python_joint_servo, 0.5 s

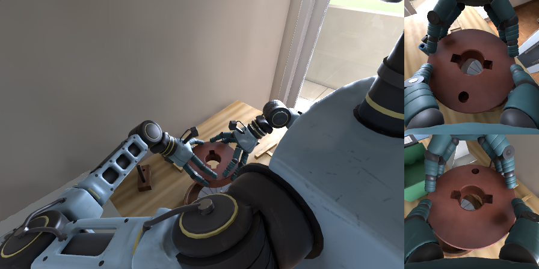R joints 1 33 -32 134 45 -67 73, 364 -13 205, 28 68 -68, 92 -39 -1, 112, tips 19 -75 125, 19 75 126, -19 78 124, -19 -78 124. L joints 60 49 -78 106 108 -62 24, 386 43 207, -25 -66 -71, -94 35 1, 112, tips 19 73 127, 19 -74 127, -19 -77 125, -19 77 125. Torso joints 770. Base. Camera 19 295 737, 61 -41 -68, -58 -81 -3
right.servo_j([0.016, 0.584, -0.562, 2.345, 0.784, -1.169, 1.267])
right.gripper.move(0.112)
right.move_thumb(0.019, -0.075, 0.125)
right.move_index(0.019, 0.075, 0.126)
right.move_middle(-0.019, 0.078, 0.124)
right.move_ring(-0.019, -0.078, 0.124)
left.servo_j([1.042, 0.854, -1.355, 1.856, 1.893, -1.081, 0.414])
left.gripper.move(0.112)
left.move_thumb(0.019, 0.073, 0.127)
left.move_index(0.019, -0.074, 0.127)
left.move_middle(-0.019, -0.077, 0.125)
left.move_ring(-0.019, 0.077, 0.125)
torso.move(0.770)
base.move(0.000, 0.000, 0.000)

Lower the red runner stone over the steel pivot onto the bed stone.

right.servo_j([0.027, 0.565, -0.576, 2.343, 0.765, -1.171, 1.279])
right.move_middle(-0.019, 0.030, 0.135)
right.move_ring(-0.019, -0.031, 0.135)
left.servo_j([1.042, 0.847, -1.359, 1.873, 1.887, -1.066, 0.435])
left.move_middle(-0.019, -0.029, 0.136)
left.move_ring(-0.019, 0.029, 0.135)
base.move(-0.018, 0.002, -0.061)
